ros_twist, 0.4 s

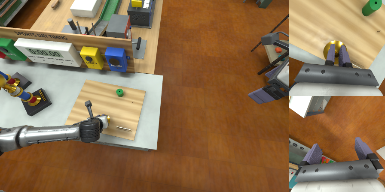R 441 -330 1295, 6 6 -100, 75 -66 1, 94. L 376 254 949, 51 13 -85, 25 -97 0, 14. Base. Camera 220 6 1626, 42 4 -91, 10 -99 0

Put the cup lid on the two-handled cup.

right_twist: {linear: {x: 0.000, y: 0.000, z: 0.000}, angular: {x: 0.00, y: 0.00, z: 0.00}}
right_gripper: {position: 0.094}
left_twist: {linear: {x: 0.018, y: 0.160, z: 0.148}, angular: {x: -0.01, y: 0.00, z: 0.17}}
left_gripper: {position: 0.000}
cmd_vel: {linear: {x: 0.000, y: 0.000}, angular: {z: 0.000}}
